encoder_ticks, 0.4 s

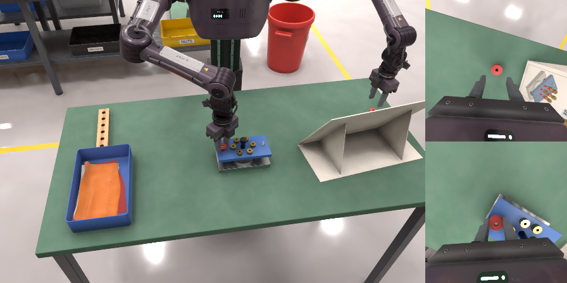R joints 80 18 -103 88 -74 -9 119, 451 -38 948, 0 0 -100, -66 75 0, 29. L joints 81 111 -114 94 -58 1 -1, 206 606 935, 0 0 -100, 96 28 0, 46. Torso joints 865. Base. Camera 1329 -88 1872, -70 1 -72, 3 100 -1
2964,2250,877,3048,1207,1951,3397,29,2974,3311,752,3122,1389,2057,2037,46,865,0,0,2048

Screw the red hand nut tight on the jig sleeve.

2965,2251,878,3050,1208,1952,3389,39,2974,3312,752,3123,1389,2057,2037,46,865,0,0,2048
